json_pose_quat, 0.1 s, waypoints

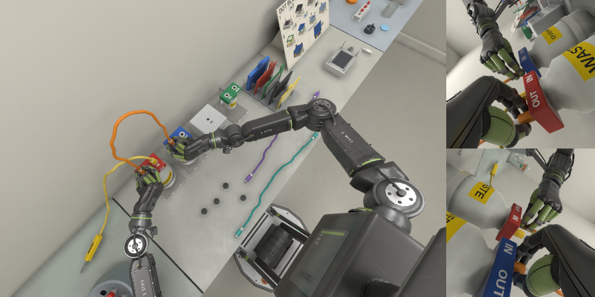R 633 3 1009, 96 28 -8, -27 96 10, 13, tips 11 33 124, 23 59 125, 7 62 125, -10 43 56, -22 41 51. L 634 145 1014, 96 -26 -6, 26 96 -8, 11, tips 14 -33 124, 24 -60 126, 4 -59 125, -10 -43 56, -22 -41 51. Base. Camera 316 78 1670, 24 -25 -94, -76 -65 -2
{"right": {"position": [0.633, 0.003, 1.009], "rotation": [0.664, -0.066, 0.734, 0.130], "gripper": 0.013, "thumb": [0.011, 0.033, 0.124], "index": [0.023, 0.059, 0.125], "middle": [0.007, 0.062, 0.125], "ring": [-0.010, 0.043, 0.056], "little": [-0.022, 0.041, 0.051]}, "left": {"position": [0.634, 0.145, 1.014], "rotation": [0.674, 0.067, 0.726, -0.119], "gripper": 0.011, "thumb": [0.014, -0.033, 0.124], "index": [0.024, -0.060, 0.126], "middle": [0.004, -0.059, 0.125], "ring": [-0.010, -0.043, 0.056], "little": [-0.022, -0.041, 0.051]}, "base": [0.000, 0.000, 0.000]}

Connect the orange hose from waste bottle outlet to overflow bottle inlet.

{"right": {"position": [0.634, 0.003, 1.011], "rotation": [0.661, -0.073, 0.737, 0.122], "gripper": 0.000, "thumb": [0.013, 0.040, 0.122], "index": [0.023, 0.055, 0.124], "middle": [0.007, 0.058, 0.124], "ring": [-0.010, 0.042, 0.056], "little": [-0.021, 0.041, 0.051]}, "left": {"position": [0.634, 0.145, 1.015], "rotation": [0.670, 0.069, 0.730, -0.118], "gripper": 0.000, "thumb": [0.018, -0.054, 0.116], "index": [0.022, -0.048, 0.121], "middle": [0.005, -0.051, 0.121], "ring": [-0.010, -0.042, 0.058], "little": [-0.022, -0.041, 0.052]}}
